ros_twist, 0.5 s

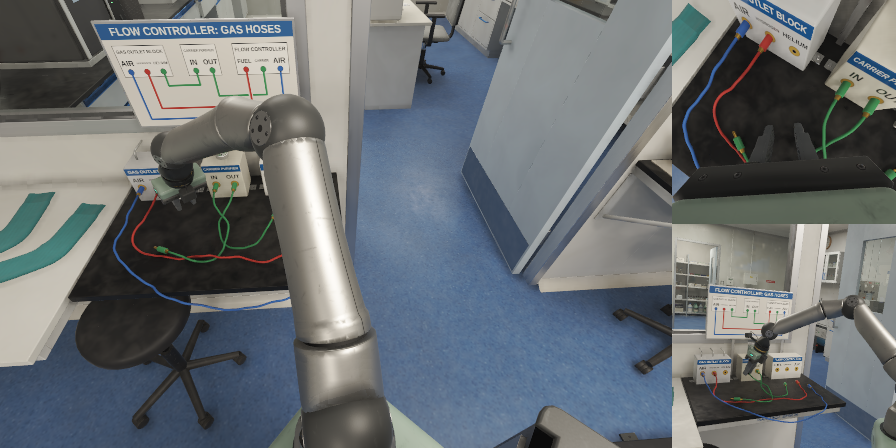R 703 -151 102, 40 -5 -91, -15 -99 -1, 28. Base. Camera -16 88 674, 45 -54 -71, -77 -64 0

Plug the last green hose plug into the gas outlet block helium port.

twist: {linear: {x: -0.041, y: 0.120, z: -0.026}, angular: {x: -0.01, y: -0.05, z: 0.65}}
gripper: {position: 0.029}
cmd_vel: {linear: {x: 0.000, y: 0.000}, angular: {z: 0.000}}
